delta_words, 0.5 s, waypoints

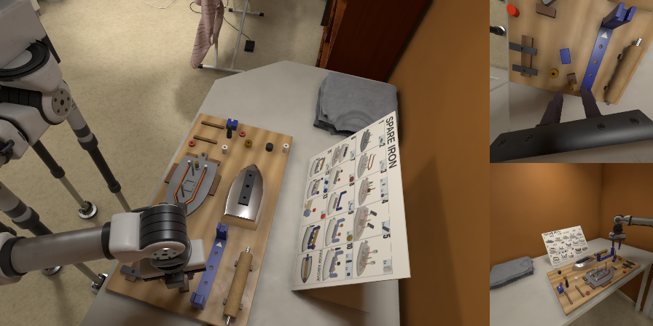R -90 638 175, -1 100 0, 98 1 20, 34. Base. Camera 752, 6 80 60, 100 -7 0

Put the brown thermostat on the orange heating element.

R right 1 down 76 away 1 B500500500
